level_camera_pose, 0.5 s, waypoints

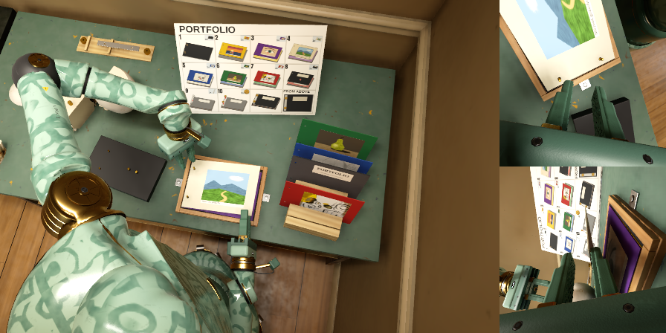R -16 1164 213, 4 4 100, 23 97 -5, 21. L -179 1095 352, 3 94 -34, -72 -21 -66, 24. Base. Camera 2019, 0 96 29, 100 0 0
R496791303504504600523597495021 L455774338503594466428479434024 B500500500

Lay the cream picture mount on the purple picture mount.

R496791303504499600523597500085 L478763342511593466439479423024
